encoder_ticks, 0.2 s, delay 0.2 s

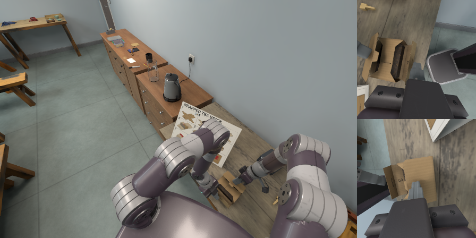R joints 6 58 24 86 40 31 -106, 402 -151 89, -19 36 -92, 85 -40 -33, 0. L joints -29 64 22 107 -52 -40 -42, 288 -69 71, -7 -55 -83, -87 43 -22, 0. Torso joints 859. Base. Camera 15 31 934, 61 27 -75, 41 -91 0
2117,2709,2324,3031,2505,2403,837,0,1717,2777,2296,3271,1454,1587,1564,0,859,0,0,2048

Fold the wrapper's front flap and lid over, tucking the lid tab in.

2116,2711,2323,3029,2505,2403,838,0,1688,2800,2349,3246,1591,1543,1441,0,859,0,0,2048
